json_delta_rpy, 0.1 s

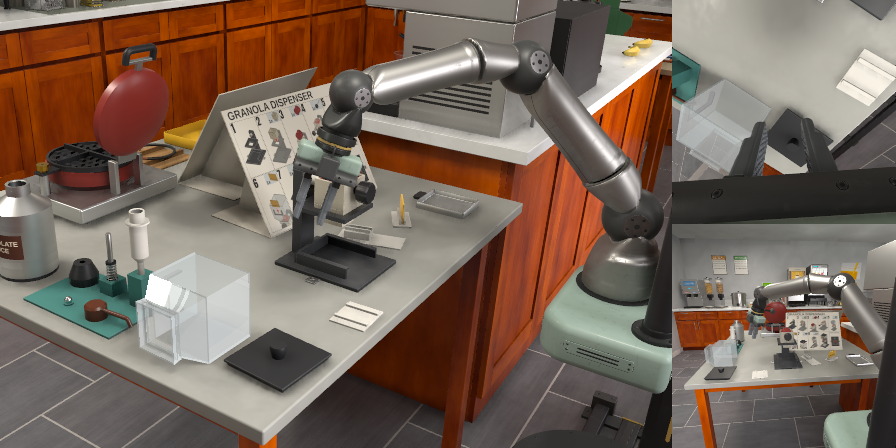R 492 488 197, 17 28 -94, -80 -52 -30, 32. Base. Camera -173 1479 709, 48 -78 -41, -84 -54 4

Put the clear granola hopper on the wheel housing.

{"arm": {"position": {"x": 3.5, "y": 13.3, "z": -11.1}, "rotation": {"roll": 3.3, "pitch": 3.1, "yaw": -3.5}}}
